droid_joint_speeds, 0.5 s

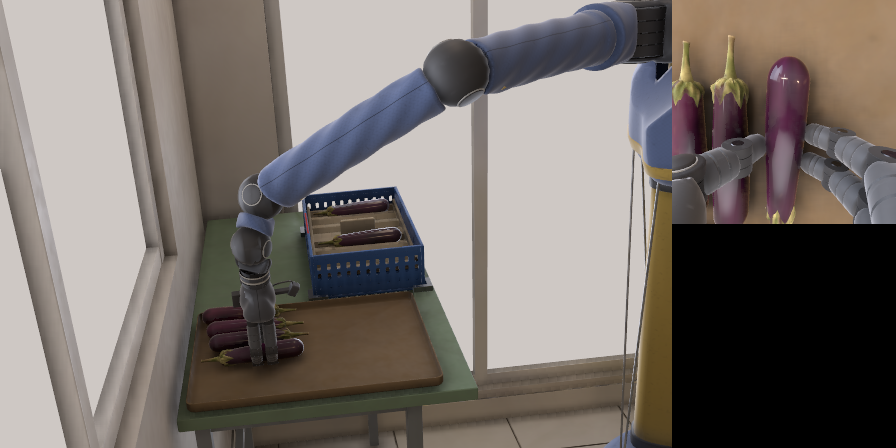R joints 95 29 130 57 47 36 147, 665 -931 886, -19 -9 -98, 87 44 -21, 33, tips 0 -28 176, 15 28 178, -15 27 178. Torso joints 820. Base. Camera 2005 -266 1765, -87 -31 -38, -31 95 -7

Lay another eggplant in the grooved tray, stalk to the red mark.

[0.02, -0.01, -0.01, 0.02, 0.00, 0.00, -0.01, 0.88, 0.000, 0.000, 0.000, 0.000, 0.000, 0.000, 0.000, 0.000, 0.000, 0.001, 0.000, 0.000, 0.000]
